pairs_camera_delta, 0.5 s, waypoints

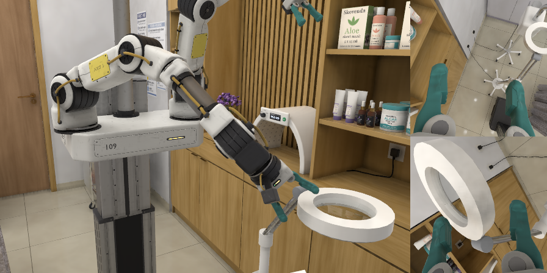R 192 137 695, 69 68 24, -71 69 12, 72. L 320 -359 1017, 50 84 -20, -78 34 -53, 72. Camera 1520, 1 -97 -25

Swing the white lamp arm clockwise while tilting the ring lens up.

R: position x=+24 y=+22 z=+8 rotation rx=-0.2 ry=+0.1 rz=-0.1 | L: position x=+1 y=+0 z=+0
